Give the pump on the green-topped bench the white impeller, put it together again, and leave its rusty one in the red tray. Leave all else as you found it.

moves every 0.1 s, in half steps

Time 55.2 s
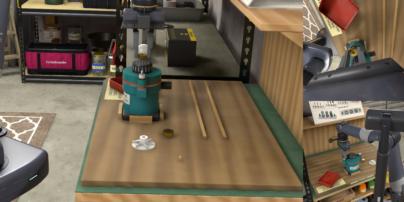C520 R497586583500600500599500514025e420521549

R499500498503390501500
R499500498501390502500
R501500497500390500500
R501498497500390500500
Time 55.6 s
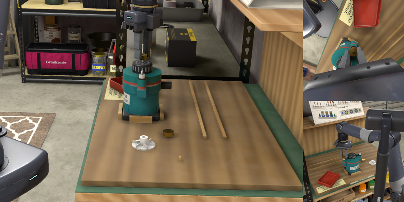C520 R497586583500600500557500582025e420521549

R501498497500390500500
R502498499500390500500
R502498499502390499500
R502498499502388499500
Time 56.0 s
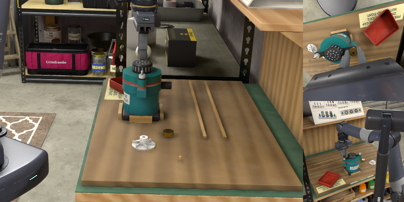C520 R497586583500600500478500598025e420521549

R502498499502388499500
R500498500503390501500
R500498500503390501500
R500498500503390501500
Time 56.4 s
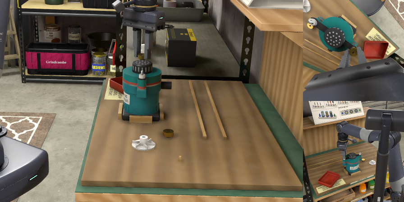C520 R497586583500600500413500550025e420521549

R500498500502390499500
R500498500503388501500
R500498500501388502500
R500498500500390500500
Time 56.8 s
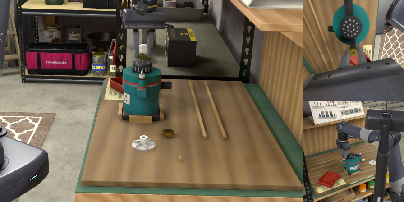C520 R497586583500600500405500469025e420521549

R498498501500388500500
R498498501501390502500
R498498501501390502500
R498498501501390502500
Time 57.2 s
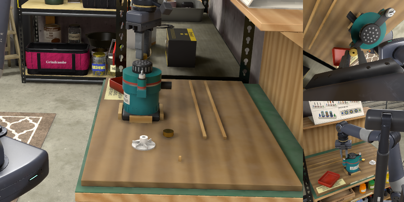C520 R498586583500600500458500409025e420521549

R498498501502388499500
R498498501502396499510
R497498499503436501500
hold
